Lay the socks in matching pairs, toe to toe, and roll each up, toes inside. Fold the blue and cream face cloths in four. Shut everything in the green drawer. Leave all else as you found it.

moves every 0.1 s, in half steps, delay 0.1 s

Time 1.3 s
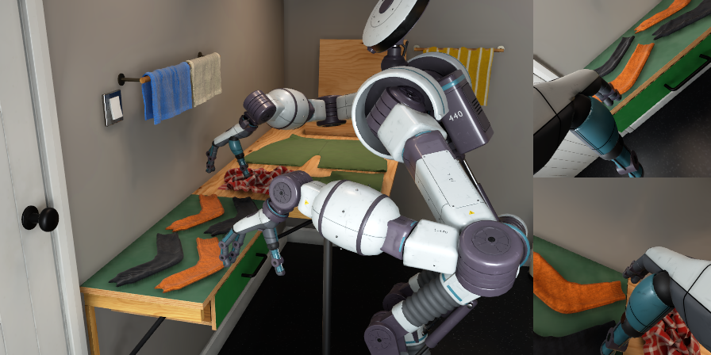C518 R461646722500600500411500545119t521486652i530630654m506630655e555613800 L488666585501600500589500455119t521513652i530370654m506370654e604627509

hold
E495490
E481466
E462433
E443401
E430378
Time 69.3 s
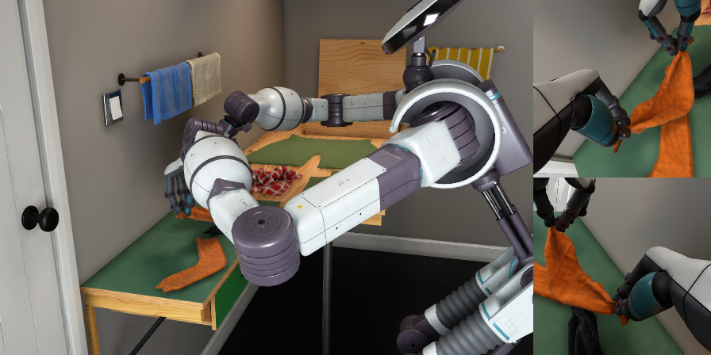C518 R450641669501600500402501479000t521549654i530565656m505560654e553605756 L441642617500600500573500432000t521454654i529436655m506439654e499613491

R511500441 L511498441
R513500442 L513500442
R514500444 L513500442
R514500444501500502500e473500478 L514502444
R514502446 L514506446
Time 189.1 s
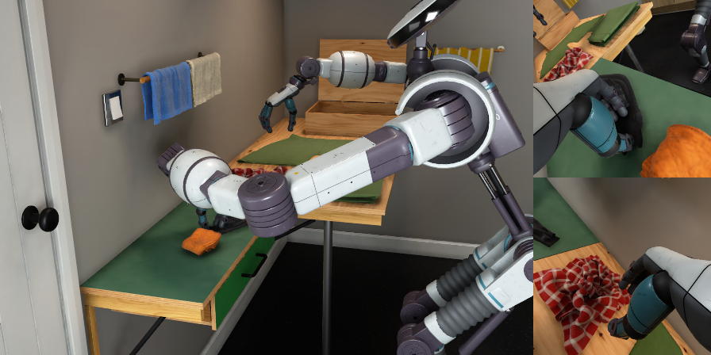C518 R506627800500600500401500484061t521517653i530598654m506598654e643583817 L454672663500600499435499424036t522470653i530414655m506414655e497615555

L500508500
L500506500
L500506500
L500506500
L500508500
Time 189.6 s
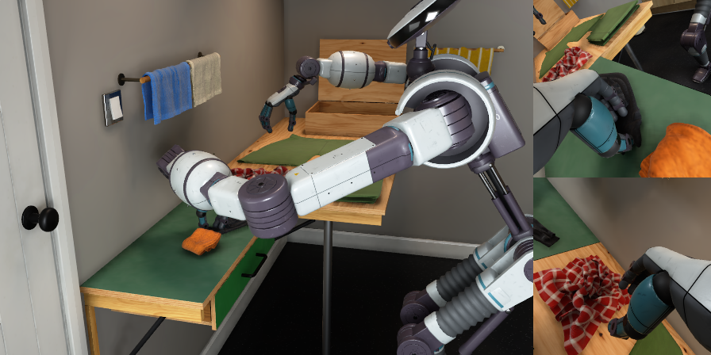C518 R506627800500600500401500484061t521517653i530598654m506598654e643583817 L454673663500600499435499424036t522470653i530414655m506414654e497616555

hold
L499506498
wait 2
L500506500
Lt500497500i500502500m500501500
Lt500494500i500505500m500505500
hold
Lt500495500i500505500m500505500
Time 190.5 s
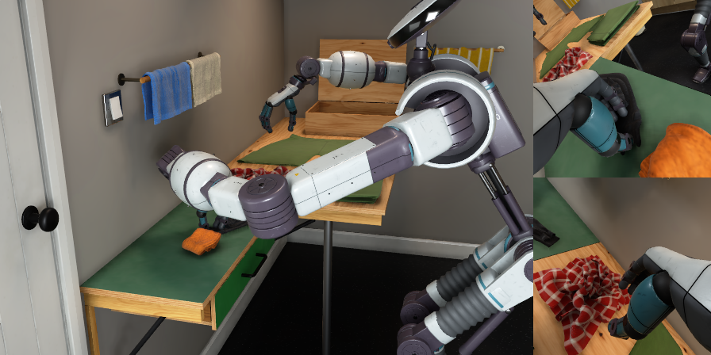C518 R506627800500600500401500484061t521517653i530598654m506598654e643583817 L454674663500600500435500424032t522468653i530415655m506415654e497617555

Lt500496500i500505500m500505500
Lt500496500i500505500m500505500
L499508498t499496500i500505500m500505500
Lt499496500i500505500m500505500
L499506498t500496500i500505500m500505500
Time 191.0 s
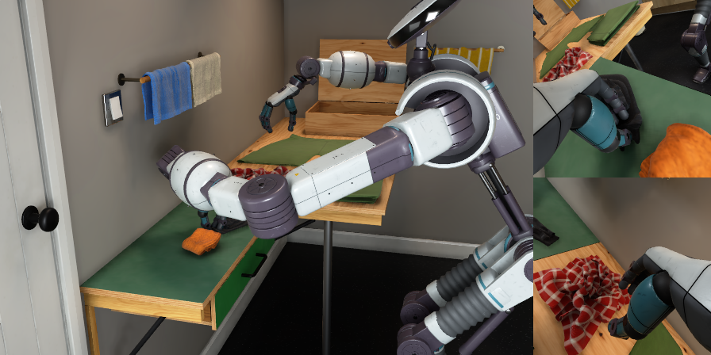C518 R506627800500600500401500484061t521517653i530598654m506598654e643583817 L454674663500600500435500424018t522461653i530422655m506423654e497617555

Lt500496500i500505500m500505500
Lt500496500i500506500m500505500
Lt500496500i500506500m500505500
Lt500496500i500506500m500505500
L498508499t500495500i500506500m500505500
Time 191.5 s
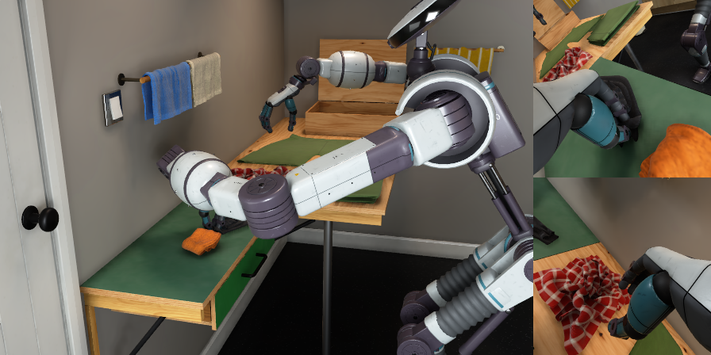C518 R506627800500600500401500484061t521517653i530598654m506598654e643583817 L454674663500600500435500424003t522455653i530431655m506431655e497617555

Lt500495500i500506500m500505500
Lt500494500i500502500m500505500
L499508498i500501499m500505500
L499506498t501483494i499513495m500506497
Lt503469488i499522491m501510495
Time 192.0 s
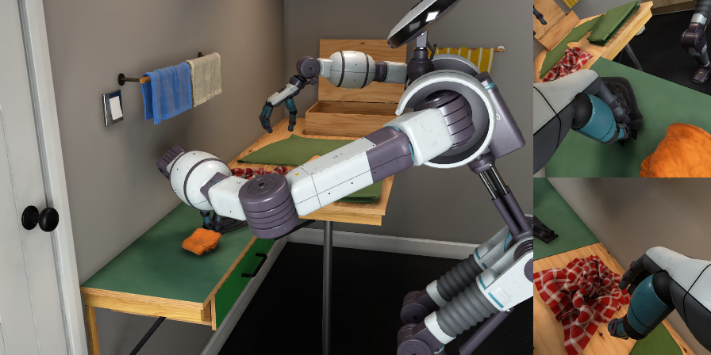C518 R506627800500600500401500484061t521517653i530598654m506598654e643583817 L454673663500600500435500424000t521454655i530435656m506437655e497616555

Lt505459481i498528487m501513493
hold
hold
L500508500m503509495
hold
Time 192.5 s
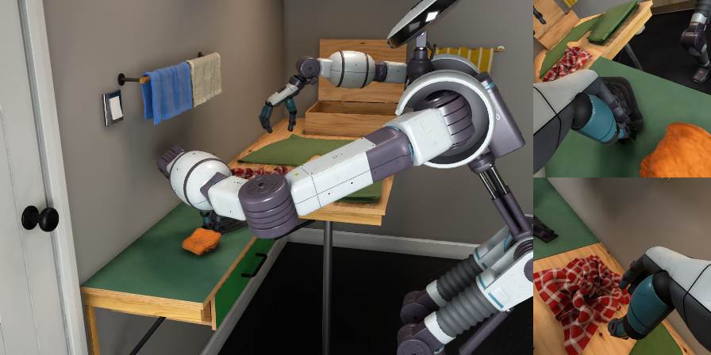C518 R506627800500600500401500484061t521517653i530598654m506598654e643583817 L454674663500600499435499424000t522453654i531436655m504441653e497616555

L501506498
hold
hold
L500508500
hold
hold
L502506499
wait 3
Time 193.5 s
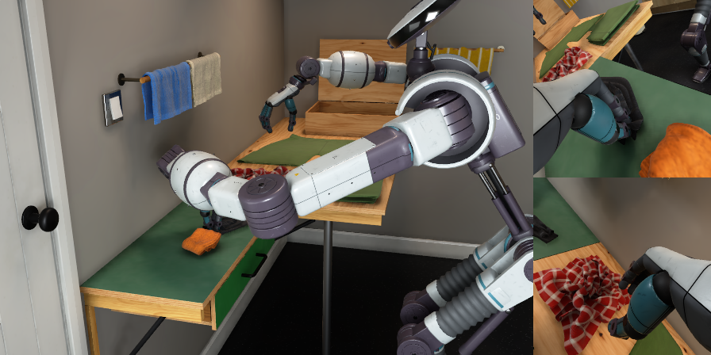C518 R506627800500600500401500484061t521517653i530598654m506598654e643583817 L454674663500600499435499424000t522453654i531436655m504441654e497616555

hold
L500496500498500501500
L501492502497502503500
L503486503493502506500
L503480503491500507500
L504476505488498510500
L506478507487498512500
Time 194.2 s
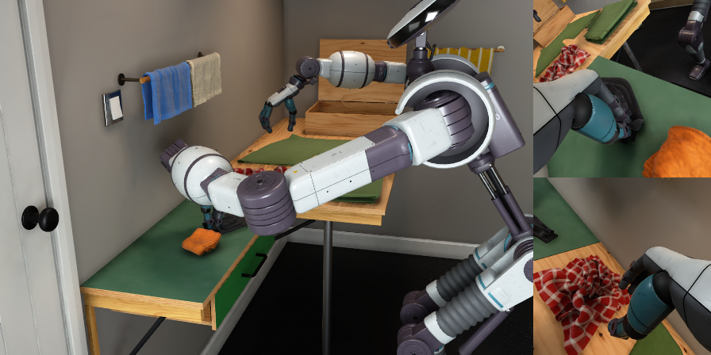C518 R506627800500600500401500484061t521517653i530598654m506598654e643583817 L454671663496600495434494425000t522453654i531436655m504441654e496614556

L507480509485500513500
L507480509485500513500
L507484509485500513500
L506490507483498513500
L507492509483498513500
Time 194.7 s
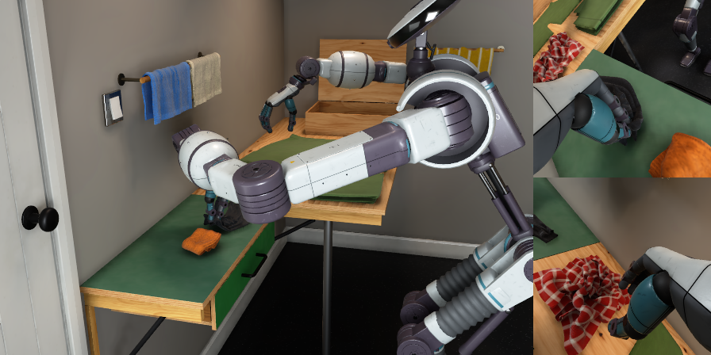C518 R506627800500600500401500484061t521517653i530598654m506598654e643583817 L455665664484597481437476426000t522453654i531436655m504441654e493608559

L507496509485498513500e490478515
L504498505492500508500
L502500501
hold
hold
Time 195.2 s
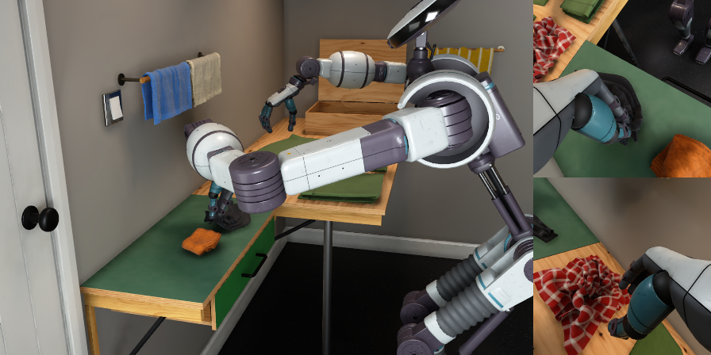C518 R506627800500600500401500484061t521517653i530598654m506598654e643583817 L456664665476593471440463429000t522453654i531436655m504441654e491604562

hold
L506494507491500507500
L512490513483500513500
L516488518480498516500
L516490520478498519500
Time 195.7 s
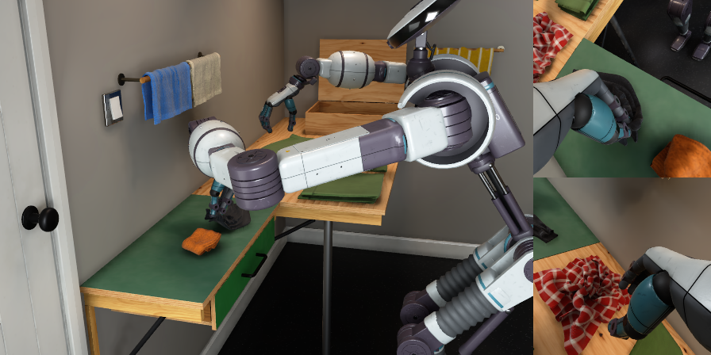C518 R506627799500600500401500484061t521517653i530598654m506598654e643583817 L457663666472590466442456432000t522453654i531436655m504441654e490603565

L516494520477500521500
L516498520476500519500
L516502520476498519500
L518506520476498519500
L518506520476498519500e490482559
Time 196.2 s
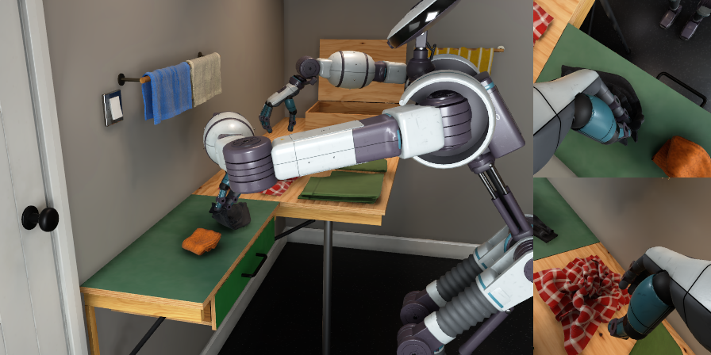C518 R506627800500600500401500484061t521517653i530598654m506598654e643583817 L461661671457574448453433443000t522453654i531436655m504441654e486598577

L518508520476498519500
L519514522478498519500
L519520522480500516500
L516520518485500513500
L510516512490500509500
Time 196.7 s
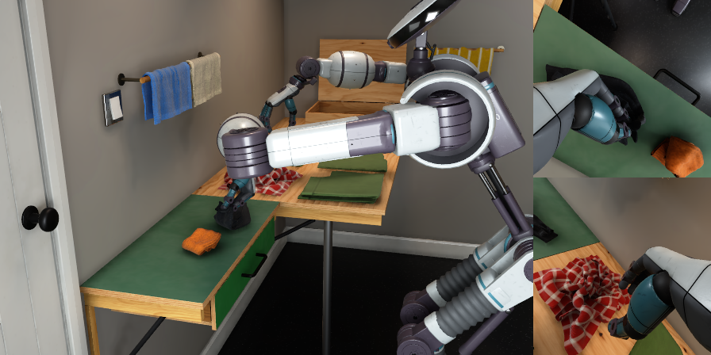C518 R506627800500600500401500484061t521517653i530598654m506598654e643583817 L465664676446551433468414460000t522453654i531436655m504441653e484596596

L505508505495500504500
hold
L500500500
hold
hold
hold
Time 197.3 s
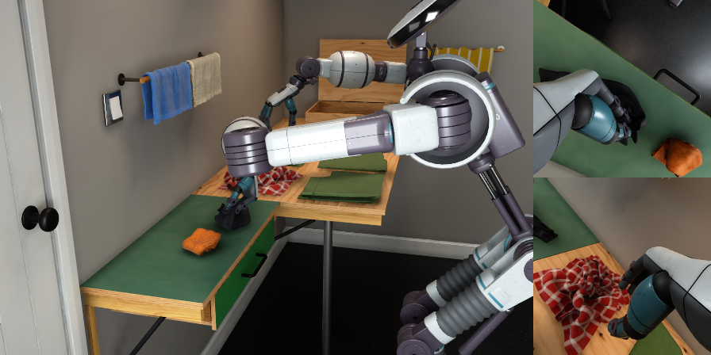C518 R506627800500600500401500484061t521517653i530598654m506598654e643583817 L466665677445547431471412463000t522453654i531436655m504441653e485596598

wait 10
L503502503
L506506507
L507506509
L506506507
hold
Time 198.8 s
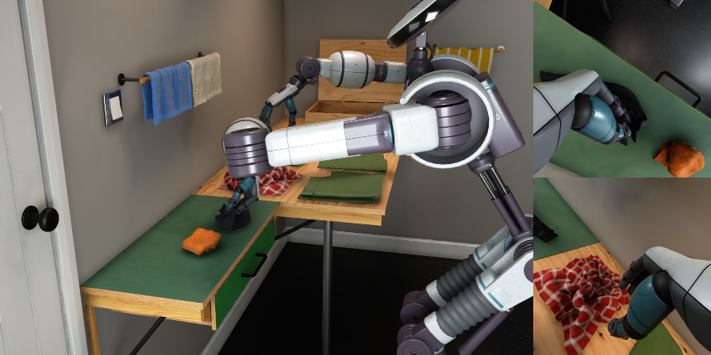C518 R506627800500600500401500484061t521517653i530598654m506598654e643583817 L467666678445547431471412463000t522453654i531436655m504441653e485597599

hold
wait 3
L501498502
L500496500t503468486i498520491m502504496
L500496500t501487494i499504497m501493499
L500496500t500505498i500489500m500486500
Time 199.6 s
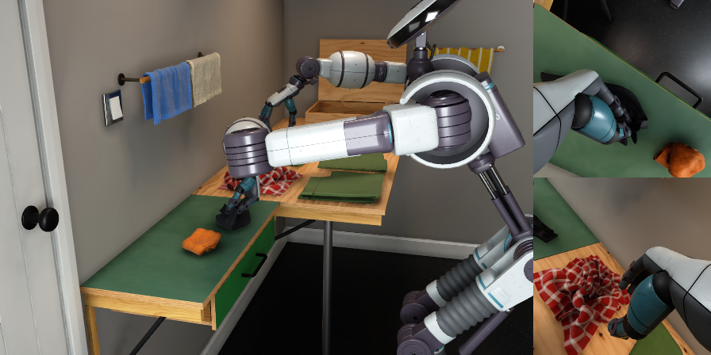C518 R506627800500600500401500484061t521517653i530598654m506598654e643583817 L468666679445547431470412463000t521453654i530436655m505440653e485597600

L500496500t501509500i503489499m501485502
L500496500t501512501i501487499m501486502
Lt500507501i500493500m501494501
Lt500502500i500498500m500499500
hold
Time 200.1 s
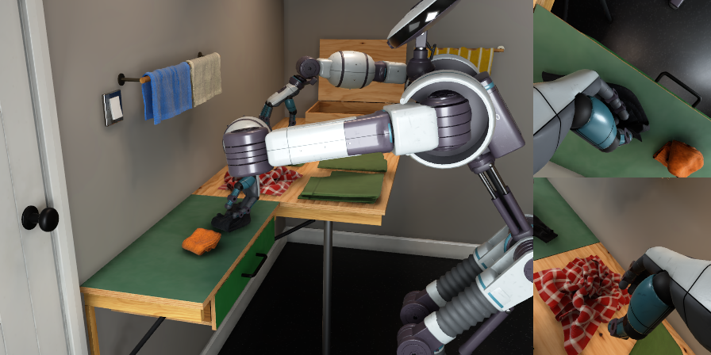C518 R506627800500600500401500484061t521517653i530598654m506598654e643583817 L468665678445547431470412463020t521462653i530421654m506421655e485597599

Li500502500
hold
hold
hold
L510496514502500499500
L521492523503500497500
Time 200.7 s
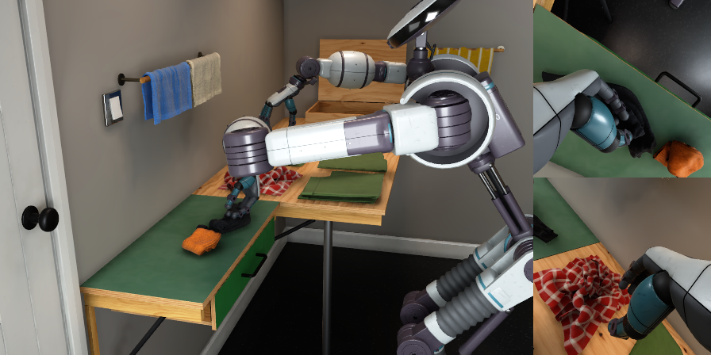C518 R506627800500600500401500484061t521517653i530598654m506598654e643583817 L468665678445547431470412463018t521462653i530423655m506422655e485597599

L521486523508500492500
L513478515515500487500e498492486
L506470507520500484500
L502466501522500483500
L500468500522500483500
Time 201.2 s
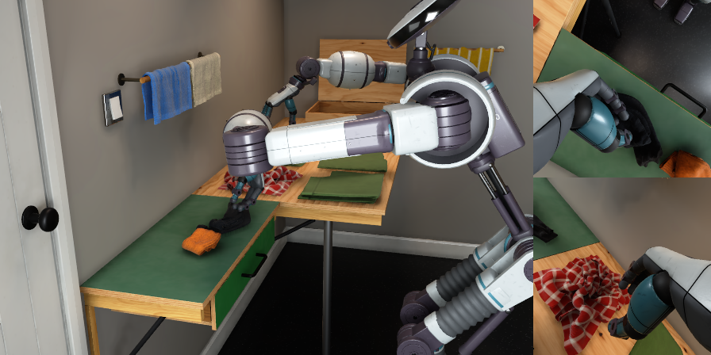C518 R506627800500600500401500484061t521517653i530598654m506598654e643583817 L472660684451561438462421452018t521462653i530423655m506422655e484596595

L498472499522500483500
L495478495522500481500
L493484491522502481500
L490488486522502481500
L487488483522500481500
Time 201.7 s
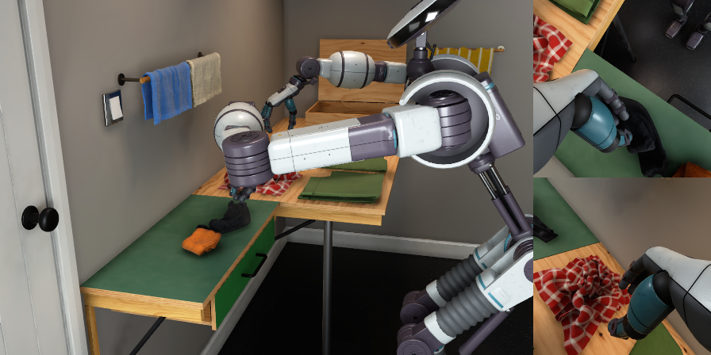C518 R506627800500600500401500484061t521517653i530598654m506598654e643583817 L472655684461578452450438439018t521462653i530423655m506422655e485598586

L484490482522500481500
L482494480520502484500
L481496478518502484500
L484498480517500487500
L488498487510500493500
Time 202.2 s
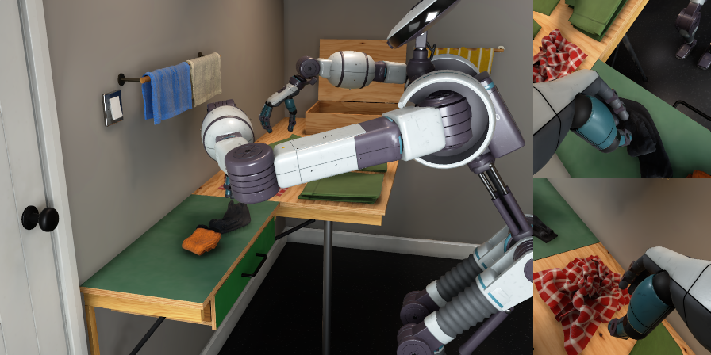C518 R506627800500600500401500484061t521517653i530598654m506598654e643583817 L468653679476593471441462429018t521462653i530423655m506422655e489604570

L496500495503500497500
hold
hold
L478504479503502497500t500502500i500498500m500498500e503496482
L457510456508502492500t500505500i500494500m500495500e511502464
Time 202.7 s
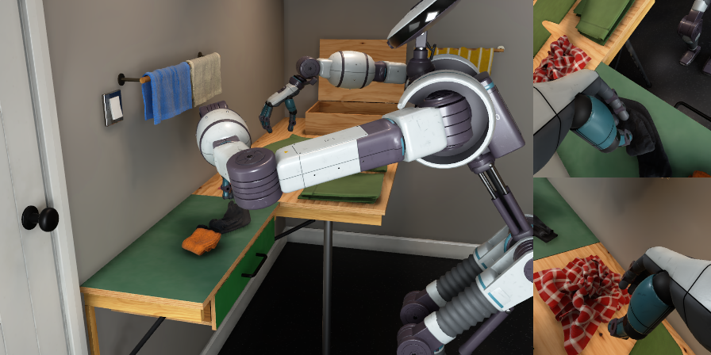C518 R506627800500600500401500484061t521517653i530598654m506598654e643583817 L467653678478594474440466428018t521462653i530423655m506422655e489605569

L447516444513502488500t500508500i500492500m500492500e515512456
L448524446513502488500
L451528451515502487500
L457530456517502487500
L464536462518502484500
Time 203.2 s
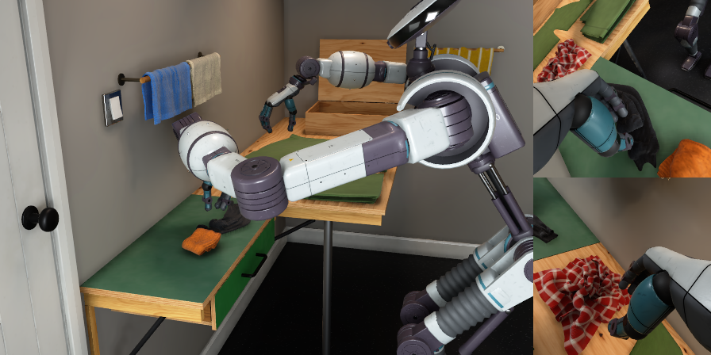C518 R506627799500600500401500484061t521517653i530598654m506598654e643583817 L455658666488598485436481426034t521469653i530415655m506414655e493608559

L473542472517502485500
L486544485512502490500
L495544495507502494500
L500534500503500497500e504512501
L501526502
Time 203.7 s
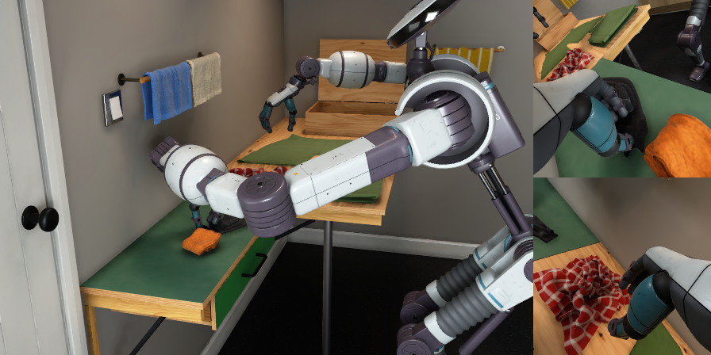C518 R506627800500600500401500484061t521517653i530598654m506598654e643583817 L449670660500600499433499426035t521470653i530415655m506414655e496617557

L500512500
L502506499500500500500
hold
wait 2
L500502500
L500506500
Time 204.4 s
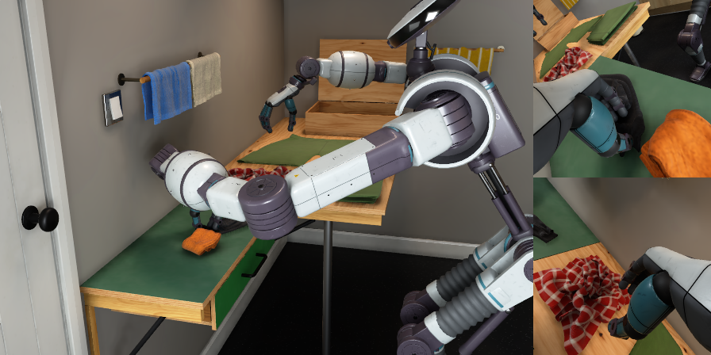C518 R506627800500600500401500484061t521517653i530598654m506598654e643582817 L450672660500600499433499426035t521470653i530415655m506414655e497617557

L500508500
L500506500
L500506500
L500508500
hold
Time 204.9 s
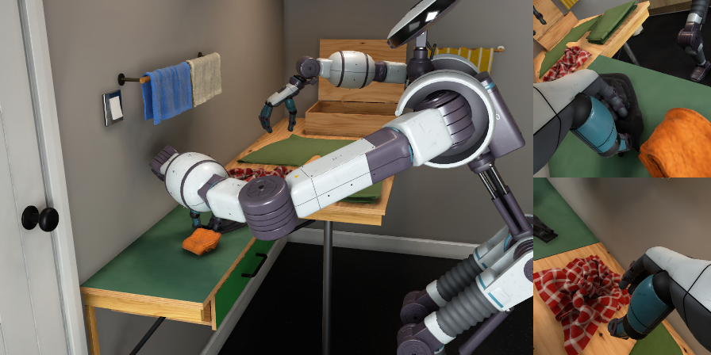C518 R506627800500600500401500484061t521517653i530598654m506598654e643582817 L450673660500600500433500426034t521470653i530415655m506415654e497618557

Li500499500
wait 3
Lt500498500i500500501m500501500
Lt500495500i500504500m500505500
hold
Lt500495500i500506500m500505500
Lt500496500m500505500
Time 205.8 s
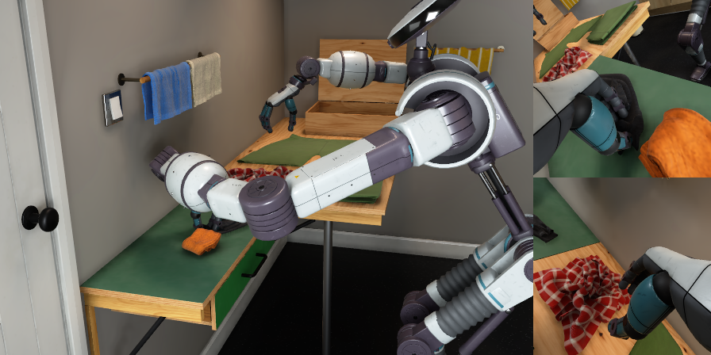C518 R506627800500600500401500484061t521517653i530598654m506598654e643582817 L450674661500600500433500426026t521465653i530418654m506419654e497618557

Lt500496500i500505500m500505500
Lt500496500i500506500m500505500
Lt500496500m500505500
L498508499t500496500i500505500m500505500
Lt500496500i500506500m500505500
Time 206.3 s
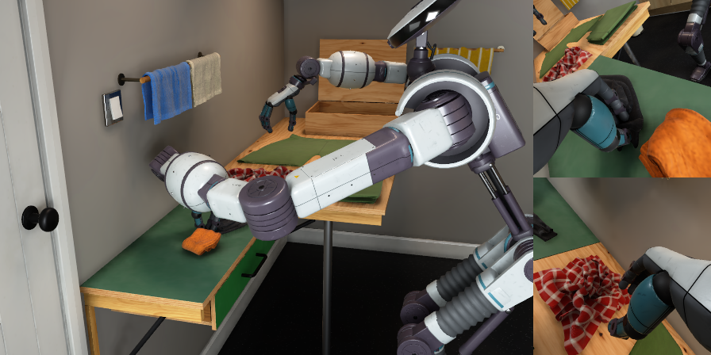C518 R506627800500600500401500484061t521517653i530598654m506598654e643582817 L450673661500600500433500426014t522460653i530425655m506426654e497618557

Lt500496500m500505500
L499508498t500496500i500506500m500505500
Lt500495500i500506500m500505500
Lt500495500i500506500m500505500
Lt500495500i500507499m500505500
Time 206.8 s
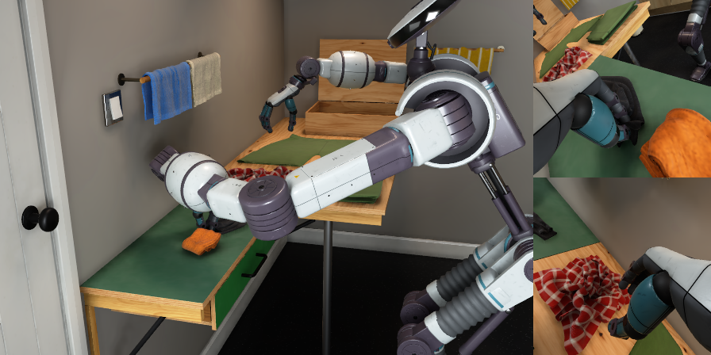C518 R506627800500600500401500484061t521517653i530598654m506598654e643582817 L450673661500600500433500426000t522454654i530433655m506434655e497618557

L499508496t500494500i500502499m500505500
Lt500497499i500504499m500501500
Lt501483494i499513495m500505497
Lt503471488i498522491m501510494
L499506498t505461482i498527487m501513493
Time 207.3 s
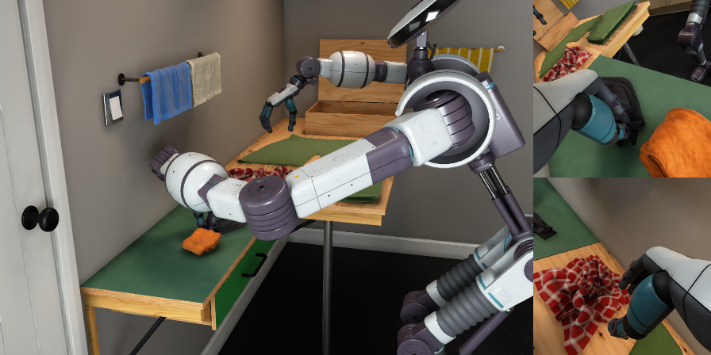C518 R506627800500600500401500484061t521517653i530598654m506598654e643582817 L450673660500600500433500426000t522453654i532435655m506438654e497618557

Li496526488
L499506498t505463483i493522489
Li496524488
L500508500
Li497525488
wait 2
Lt507463483
L498506501
hold
L500508500
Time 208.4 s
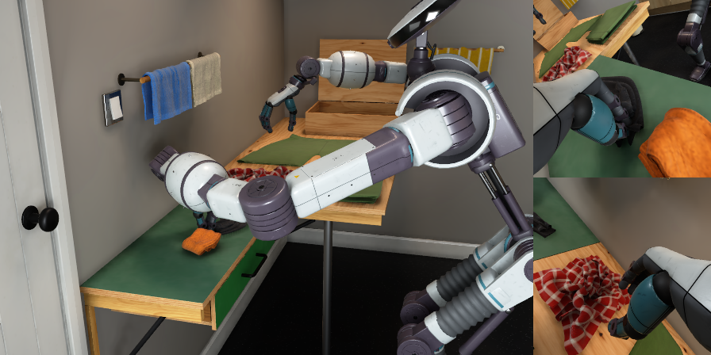C518 R506627800500600500401500484061t521517653i530598654m506598654e643582817 L450673660500600499433499426000t519452653i531437655m504438654e497618557

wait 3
L500498500498500501500
L501494502497500503500
L503486503493500506500
L503480503492500508500
L504476505491500511500
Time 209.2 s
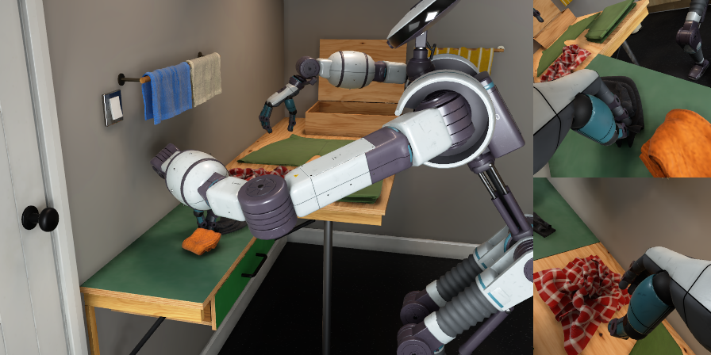C518 R506627800500600500401500484061t521517653i530598654m506598654e643582817 L450671660497600496433495426000t519452653i531437655m504438654e496616557

L506478507487500512500
L507480509485500513500
L507482509485500513500
L508486506485500514500
L506486507483500515500
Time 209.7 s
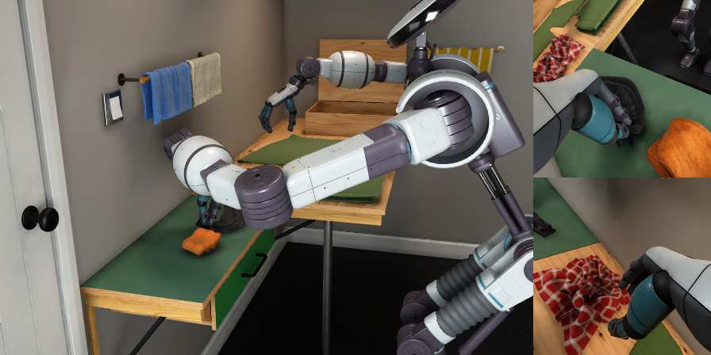C518 R506627800500600500401500484061t521517653i530598654m506598654e643582817 L451667662486598485435479427000t519452653i531437655m504438654e494612559

L508492506483500513500
L507494509487500512500
L504498507492500508500
Le497490503
hold
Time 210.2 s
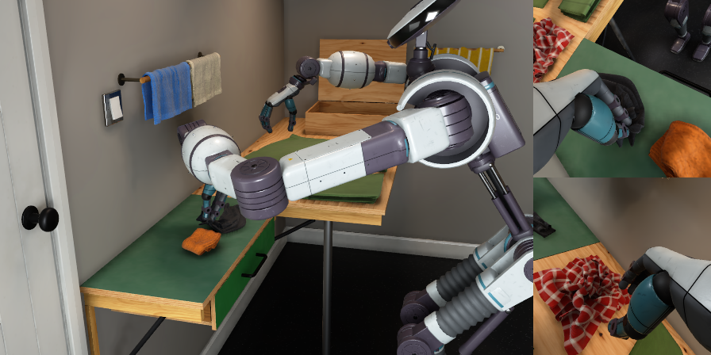C518 R506627800500600500401500484061t521517653i530598654m506598654e643582817 L452664663475593472438462431000t519452653i531437655m504438654e492607562

hold
hold
L500500500
L500500500498500501500
L505496505493500504500
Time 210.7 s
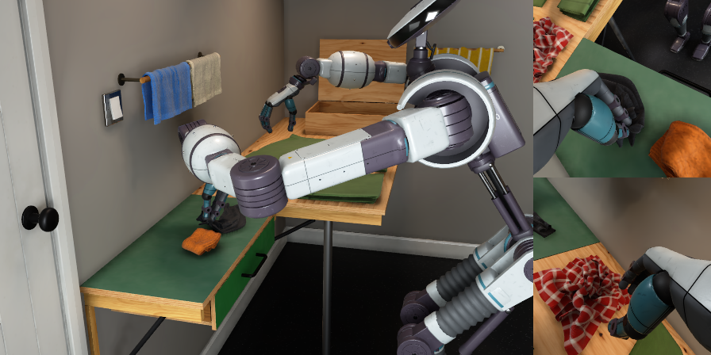C518 R506627800500600500401500484061t521517653i530598654m506598654e643582817 L452664663475593472438462431000t519452653i531437655m504438654e492607562

L511490509488500510500
L514488515483500515500
L517490516482502518500
L517494516482502516500
L517496516482500516500
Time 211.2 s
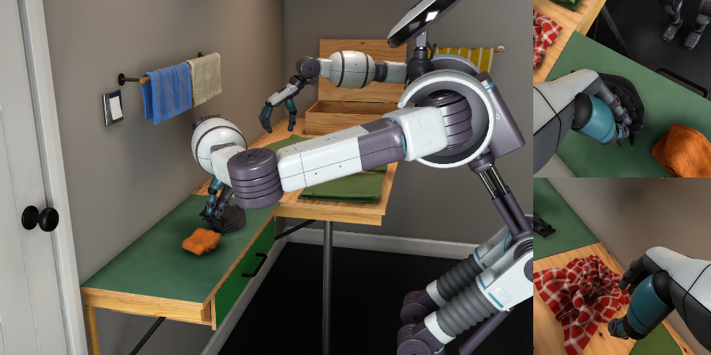C518 R506627800500600500401500484061t521517653i530598654m506598654e643582817 L455661666463584459443445439000t519452653i531437655m504438654e489603568

L517500518482500516500
L520502519482502517500
L520506519482502517500
L522508521482502516500
L523514523482502516500
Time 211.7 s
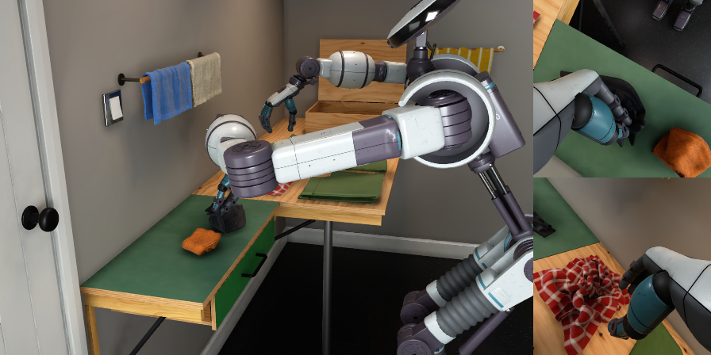C518 R506627800500600500401500484061t521517653i530598654m506598654e643582817 L460662670450568447453427450000t519451653i531437655m504438654e487601579

L525522524483502515500e493496550
L523526523489500511500
L517522518492500508500
L511514509
hold
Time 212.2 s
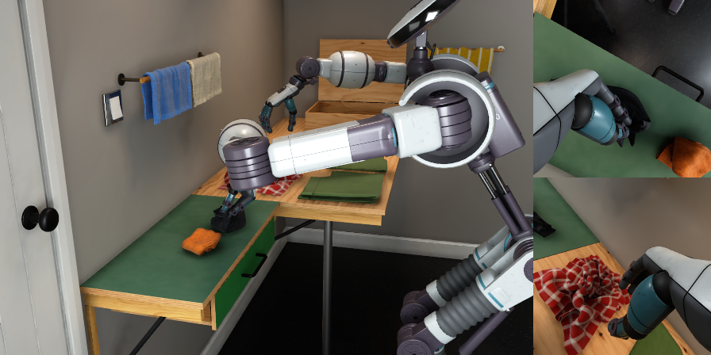C518 R506627800500600500401500484061t521517653i530598654m506598654e643582817 L464667675444557441460418459000t519451653i531436655m504438654e486601588

L500500500
hold
hold
Lt507464484i497525488m503511494
Lt505474489i498517492m502506496
Lt503492496i499499499m501496499
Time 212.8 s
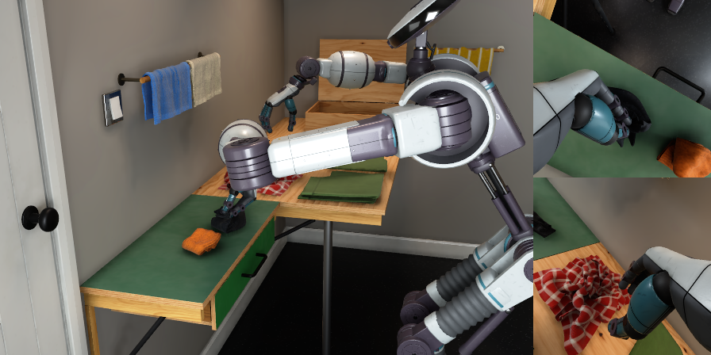C518 R506627800500600500401500484061t521517653i530598654m506598654e643582817 L465667675444558441460418458000t519451653i531436655m505437654e486601589

Lt502505500i498488501m500490500
Lt502508500i498486501m501489500
Lt502510501i498491499m501491501
Lt500505501i499498499m500496501
Lt500501500i500502499m500500501
